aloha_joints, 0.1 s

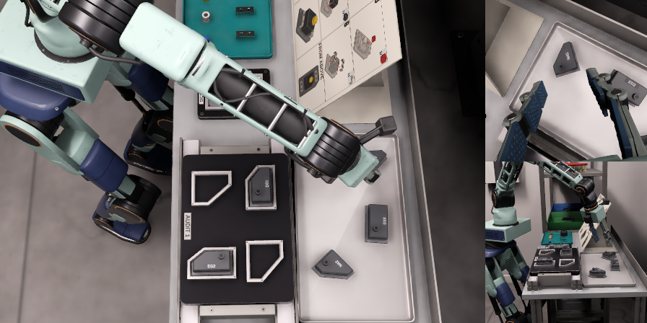R joints 38 43 32 88 4 49 -81, 611 -53 114, 18 37 -91, 90 -44 0, 60. Torso joints 374. Camera 571 -528 1229, -13 34 -93, 94 35 0
[0.665, 0.744, 0.559, 1.534, 0.068, 0.856, -1.410, 0.44, 0.374]

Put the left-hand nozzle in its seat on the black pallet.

[0.632, 0.803, 0.556, 1.524, 0.050, 0.810, -1.429, 0.44, 0.374]
